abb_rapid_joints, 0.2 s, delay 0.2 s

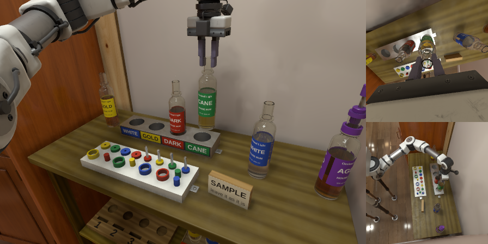R joints -35 104 79 89 77 100 129, 772 -103 310, 1 0 -100, -9 -100 0, 25. Torso joints 648. Base. Camera 176 -319 457, 78 40 -48, 44 -90 -4
MoveAbsJ [-34.9,103.5,79.5,88.7,76.9,100.3,129.0], vmax, fine, tool0;
g_MoveTo 25.5;
Set_torso [648.5];
Set_base [0.0,0.0,0.0];

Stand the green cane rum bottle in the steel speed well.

MoveAbsJ [-37.7,102.0,79.8,91.7,78.0,99.2,131.1], vmax, fine, tool0;
g_MoveTo 0.0;
Set_base [-0.1,-0.1,0.0];
